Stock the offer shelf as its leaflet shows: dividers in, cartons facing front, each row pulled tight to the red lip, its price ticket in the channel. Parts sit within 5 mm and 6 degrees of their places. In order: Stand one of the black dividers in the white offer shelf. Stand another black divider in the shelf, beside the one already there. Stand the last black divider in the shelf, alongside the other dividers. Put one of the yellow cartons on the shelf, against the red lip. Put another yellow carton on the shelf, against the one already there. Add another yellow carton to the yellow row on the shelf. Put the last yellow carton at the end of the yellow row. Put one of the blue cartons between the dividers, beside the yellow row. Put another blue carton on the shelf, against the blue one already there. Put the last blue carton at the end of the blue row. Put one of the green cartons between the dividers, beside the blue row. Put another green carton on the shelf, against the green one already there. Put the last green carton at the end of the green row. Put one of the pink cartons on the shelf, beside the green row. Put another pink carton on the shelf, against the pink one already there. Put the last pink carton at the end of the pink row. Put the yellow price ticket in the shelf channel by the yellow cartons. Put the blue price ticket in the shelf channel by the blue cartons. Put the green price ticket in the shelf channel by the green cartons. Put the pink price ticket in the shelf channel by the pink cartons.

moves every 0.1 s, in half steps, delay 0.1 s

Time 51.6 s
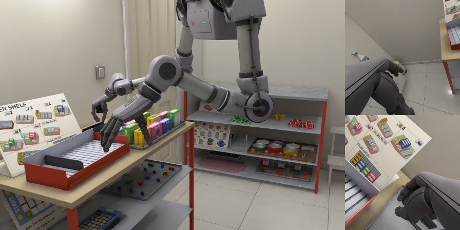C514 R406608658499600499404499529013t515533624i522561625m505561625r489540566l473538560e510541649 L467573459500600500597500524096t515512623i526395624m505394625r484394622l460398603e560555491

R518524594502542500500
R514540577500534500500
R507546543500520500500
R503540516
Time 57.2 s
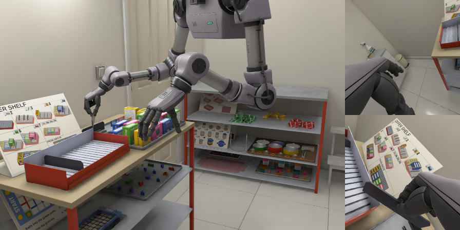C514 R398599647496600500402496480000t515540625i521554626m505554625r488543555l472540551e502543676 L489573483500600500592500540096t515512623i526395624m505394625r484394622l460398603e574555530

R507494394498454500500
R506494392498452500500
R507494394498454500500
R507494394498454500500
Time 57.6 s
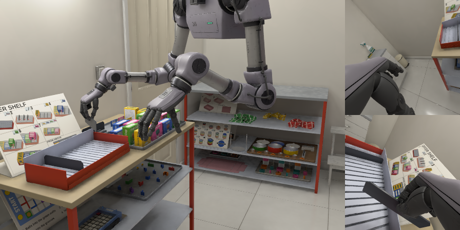C514 R401597621496600498417495445000t515540625i521554626m505554625r488543555l472540551e500551659 L489573483500600500592500540096t515512623i526395624m505394625r484394622l460398603e574555530

R507494396498454500500
R507494394498454500500
R506498392498454500500
R507506394498454500500
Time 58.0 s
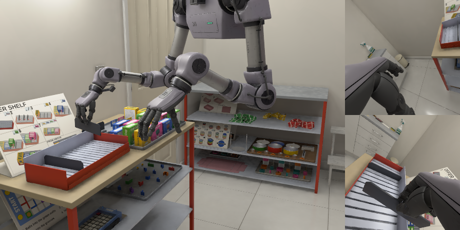C514 R402596601496600496437495423000t515540625i521554626m505554625r488543555l472540551e496553647 L489573483500600500592500540096t515512623i526395624m505394625r484394622l460398603e574555530

R507526407498458500500
R504552422498464500500
R503562444498476500500
R503556473498488500500
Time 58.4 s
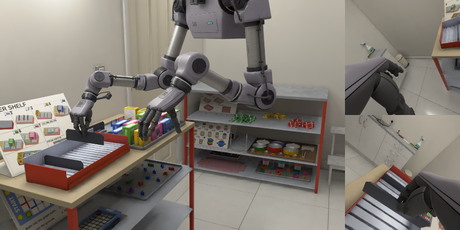C514 R403604582497600494462493408000t515540625i521554626m505554625r488543555l472540551e490552630 L489573483500600500592500540096t515512623i526395624m505394625r484394622l460398603e574555531

R502540491t503517493
R500520500
hold
hold
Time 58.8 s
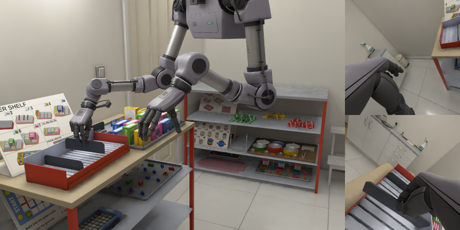C514 R404611580497600493465493407000t515540624i521554626m505554625r488543555l472540551e488552626 L489573483500600500592500540096t515512623i526395624m505394625r484394622l460398603e574555530

hold
R487500505508506500500
R475500507515512501500
R480504504511510502500
R494512501
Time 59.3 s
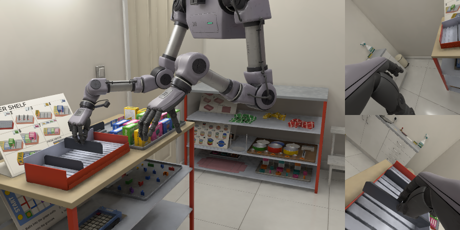C514 R400611581497600499460498409000t515540624i521554626m505554625r488543555l472540551e486551624 L489573483500600500592500540096t515512623i526395624m505394625r484394622l460398603e574555530

R500514502
R500510500
R500506500
hold
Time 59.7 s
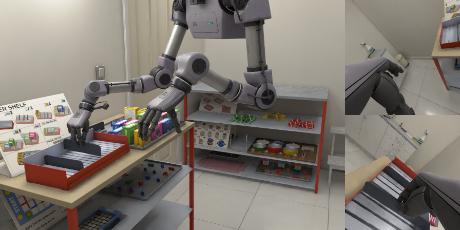C514 R400614581496600500459499409000t515540624i521554626m505554625r488543555l472540551e486551623 L489573483500600500592500540096t515512623i526395624m505394625r484394622l460398603e574555530

hold
hold
R500502500
R500506500
R500510500
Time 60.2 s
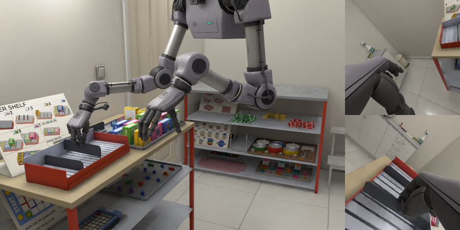C514 R400614581496600500459499409000t515540624i521554626m505554625r488543555l472540551e486551623 L489573483500600500592500540096t515512623i526395624m505394625r484394622l460398603e574555530

R500512500
R500512500
R500512500
R500512500
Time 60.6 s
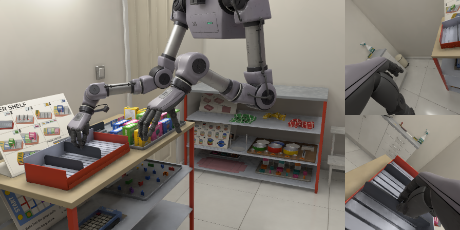C514 R400617581496600500459499409000t515540624i521554626m505554625r488543555l472540551e485550623 L489573483500600500592500540096t515512623i526395624m505394625r484394622l460398603e574555530

R500510500
R498510500498500498500
R498512500497500496500
R498510502497500495500
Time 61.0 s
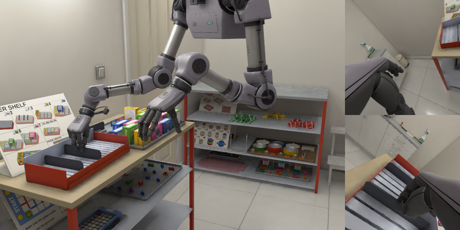C514 R400620581498600499459498409000t515540624i521554626m505554625r488543555l472540551e484550623 L489573483500600500592500540096t515512623i526395624m505394625r484394622l460398603e575555530

R498506500
hold
hold
hold
Rt502509497i500494498m500497498
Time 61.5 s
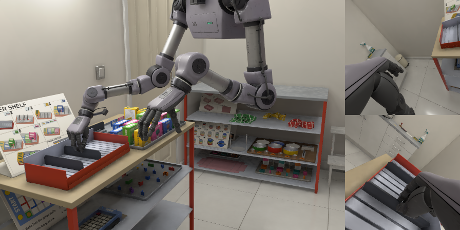C514 R400620581499600498459498409000t515540624i521554626m505554625r488543555l472540551e482549623 L489573483500600500592500540096t515512623i526395624m505394625r484394622l460398603e575555530

Rt500501500i500499500m500499500
Rt500499500i500501500m500501500
hold
Rt500500499i500501499m500501499
Rt500499500i500501500m500501500
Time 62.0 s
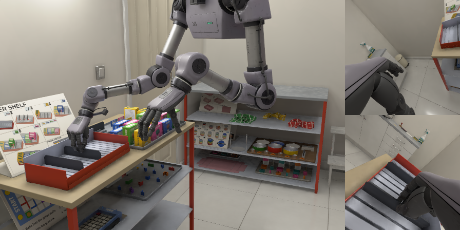C514 R400620581499600498459498409002t515538625i521555626m505556625r488543555l472540551e482549623 L489573483500600500592500540096t515512623i526395624m505394625r484394622l460398603e574555530

Rt500495500i501505500m500505500r500500501
Rt500492500i501508500m500507501r500498505l500499504
Rt500494499i501506499m500506500r500497506
Rm500503500r500497507l500499504
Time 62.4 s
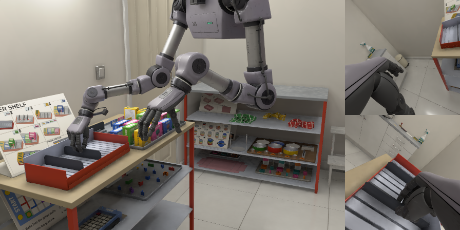C514 R400620581499600498459498409014t515533625i522561626m505561625r488541558l472539553e482549623 L489573483500600500592500540096t515512623i526395624m505394625r484394622l460398603e574555530

Rm500500499r500499506l500499504
Rm500499500l500499504
R500498500
R500492500t500500501l500499502
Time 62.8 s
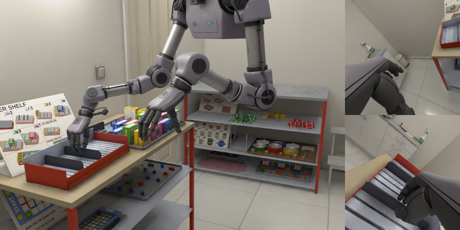C514 R400620581499600498459498409016t515531624i522563625m505562625r489540565l473538558e482549623 L489573483500600500592500540096t515512623i526395624m505394625r484394622l460398603e574555530

R500484500r500500501
R500474500
R499464504500502498500
R500456508500504498500
